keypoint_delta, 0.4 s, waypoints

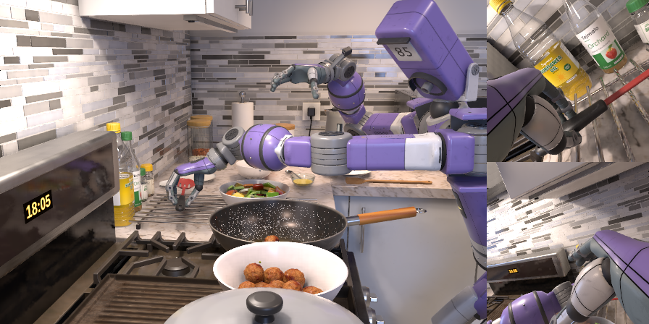R 145 96 1389, -30 50 -81, -94 -32 15, 96, tips 15 -12 123, 21 106 124, 4 106 125, -13 107 122. L -171 389 1289, -29 95 -9, 96 29 3, 18, tips 16 -30 124, 22 -62 126, 5 -63 125, -13 -61 122. Camera 454, 0 21 98, 100 1 0

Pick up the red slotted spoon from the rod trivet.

R500500500 L501493500487496499515504500t502469488i498519493m499507497r501504498
